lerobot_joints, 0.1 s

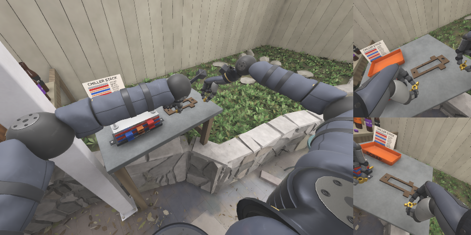R joints 83 79 -78 93 101 -57 8, 550 -403 89, -4 29 -96, 99 16 0, 5, tips 15 32 124, 16 60 125, 7 44 66, -10 41 59, -22 41 54. L joints 92 -13 -87 76 52 -84 105, 525 -234 97, 5 -29 -96, -99 -16 0, 5, tips 15 -32 124, 16 -59 125, 7 -44 67, -10 -41 60, -22 -40 54. Torso joints 549. Base. Camera 125 -37 466, 66 -32 -69, -43 -90 0
{"right_j1.pos": 83.1, "right_j2.pos": 78.7, "right_j3.pos": -78.2, "right_j4.pos": 93.1, "right_j5.pos": 101.1, "right_j6.pos": -56.6, "right_j7.pos": 7.6, "right_grip.pos": 5, "right_thumb_x.pos": 15.1, "right_thumb_y.pos": 32.3, "right_thumb_z.pos": 123.7, "right_index_x.pos": 15.7, "right_index_y.pos": 59.8, "right_index_z.pos": 124.7, "right_middle_x.pos": 6.7, "right_middle_y.pos": 44.0, "right_middle_z.pos": 66.5, "right_ring_x.pos": -9.7, "right_ring_y.pos": 41.1, "right_ring_z.pos": 59.4, "right_little_x.pos": -21.6, "right_little_y.pos": 40.6, "right_little_z.pos": 53.8, "left_j1.pos": 92.0, "left_j2.pos": -13.2, "left_j3.pos": -86.7, "left_j4.pos": 76.0, "left_j5.pos": 51.9, "left_j6.pos": -84.1, "left_j7.pos": 105.0, "left_grip.pos": 5, "left_thumb_x.pos": 15.2, "left_thumb_y.pos": -31.8, "left_thumb_z.pos": 124.0, "left_index_x.pos": 15.8, "left_index_y.pos": -58.8, "left_index_z.pos": 125.0, "left_middle_x.pos": 6.6, "left_middle_y.pos": -44.0, "left_middle_z.pos": 67.1, "left_ring_x.pos": -9.9, "left_ring_y.pos": -41.1, "left_ring_z.pos": 59.5, "left_little_x.pos": -21.6, "left_little_y.pos": -40.4, "left_little_z.pos": 54.2, "t1.pos": 549.1, "forward.pos": 0.0, "left.pos": 0.0, "turn_left.pos": 0.0}

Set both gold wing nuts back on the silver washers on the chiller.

{"right_j1.pos": 89.4, "right_j2.pos": 76.3, "right_j3.pos": -80.2, "right_j4.pos": 94.8, "right_j5.pos": 99.8, "right_j6.pos": -60.2, "right_j7.pos": 13.0, "right_grip.pos": 0, "right_thumb_x.pos": 15.9, "right_thumb_y.pos": 35.8, "right_thumb_z.pos": 122.7, "right_index_x.pos": 16.4, "right_index_y.pos": 56.2, "right_index_z.pos": 123.3, "right_middle_x.pos": 6.6, "right_middle_y.pos": 44.0, "right_middle_z.pos": 66.9, "right_ring_x.pos": -9.8, "right_ring_y.pos": 41.3, "right_ring_z.pos": 59.2, "right_little_x.pos": -21.3, "right_little_y.pos": 40.6, "right_little_z.pos": 53.7, "left_j1.pos": 94.9, "left_j2.pos": -6.5, "left_j3.pos": -85.4, "left_j4.pos": 83.3, "left_j5.pos": 55.3, "left_j6.pos": -85.8, "left_j7.pos": 104.8, "left_grip.pos": 0, "left_thumb_x.pos": 15.9, "left_thumb_y.pos": -36.9, "left_thumb_z.pos": 122.9, "left_index_x.pos": 16.4, "left_index_y.pos": -54.6, "left_index_z.pos": 123.9, "left_middle_x.pos": 6.5, "left_middle_y.pos": -43.9, "left_middle_z.pos": 66.9, "left_ring_x.pos": -10.0, "left_ring_y.pos": -40.8, "left_ring_z.pos": 60.0, "left_little_x.pos": -21.3, "left_little_y.pos": -39.9, "left_little_z.pos": 54.6, "t1.pos": 549.1, "forward.pos": -0.1, "left.pos": 0.0, "turn_left.pos": 0.0}
